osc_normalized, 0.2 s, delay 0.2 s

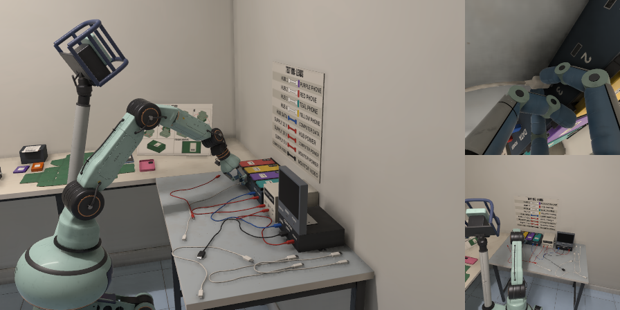R 623 214 26, 51 -2 -86, 86 -4 51, 21, tips 0 28 101, 13 -2 137, -15 0 138. Base. Camera 170 -1495 710, 22 93 -30, 97 -24 -2

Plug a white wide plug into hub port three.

[0.000, 0.000, 0.000, 0.000, 0.000, 0.000, 0.68, 0.000, 0.000, -0.006, 0.111, 0.017, 0.020, -0.114, 0.026, 0.016, 0.000, 0.000, 0.000]
